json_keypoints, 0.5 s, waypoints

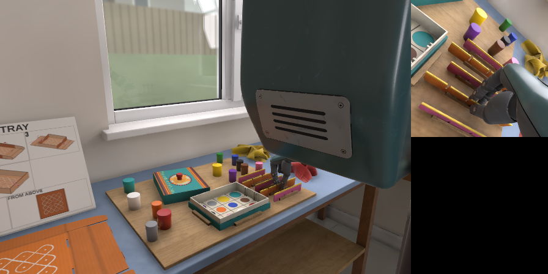R 394 -345 34, 1 0 -100, 100 0 1, 0, tips 15 39 125, 24 53 127, 6 53 126, -10 40 66, -21 39 60. Base. Camera -124 330 422, 78 -56 -26, -58 -81 -1
{"arm": {"points": [392.6, -345.3, 154.1, 384.1, -344.9, 33.9, 404.1, -344.9, 34.2], "thumb": [15.1, 39.3, 125.4], "index": [24.1, 53.5, 126.6], "middle": [6.2, 53.4, 126.4], "ring": [-9.7, 39.8, 66.3], "little": [-21.5, 39.0, 59.7]}, "base": [0.0, 0.0, 0.000]}

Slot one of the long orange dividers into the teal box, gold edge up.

{"arm": {"points": [393.3, -343.2, 174.9, 384.7, -342.7, 54.8, 404.7, -342.8, 55.1], "thumb": [16.1, 47.3, 122.3], "index": [23.1, 50.6, 124.0], "middle": [6.1, 50.5, 123.8], "ring": [-9.6, 39.7, 60.5], "little": [-20.3, 39.1, 55.5]}}
